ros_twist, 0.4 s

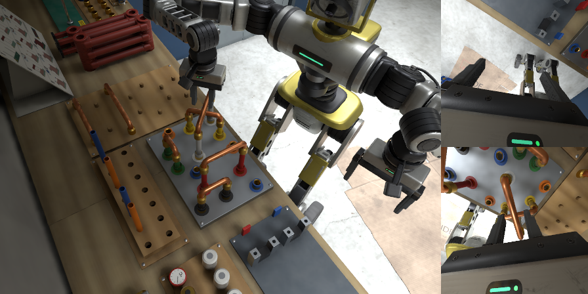R 351 -172 999, 2 1 -100, 46 -89 0, 36. L 320 310 1043, 0 0 -100, 0 -100 0, 110. Base. Camera 827 283 1682, -46 -37 -81, -66 75 4

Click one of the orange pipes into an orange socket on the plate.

right_twist: {linear: {x: 0.210, y: 0.057, z: 0.058}, angular: {x: 0.15, y: -0.35, z: -0.38}}
right_gripper: {position: 0.036}
left_twist: {linear: {x: 0.000, y: 0.000, z: 0.000}, angular: {x: 0.00, y: 0.00, z: 0.00}}
left_gripper: {position: 0.110}
cmd_vel: {linear: {x: 0.000, y: 0.000}, angular: {z: 0.000}}
